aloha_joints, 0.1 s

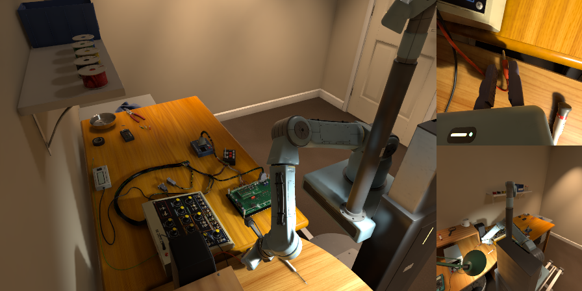R joints -81 67 43 94 -116 87 -63, -9 575 22, 55 26 -80, 43 -90 0, 18. Torso joints 480. Camera -519 902 896, 74 -33 -58, -42 -91 -2
[-1.421, 1.167, 0.758, 1.633, -2.032, 1.526, -1.091, 0.25, 0.480]

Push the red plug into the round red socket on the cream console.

[-1.423, 1.176, 0.753, 1.630, -2.037, 1.522, -1.084, 0.25, 0.480]
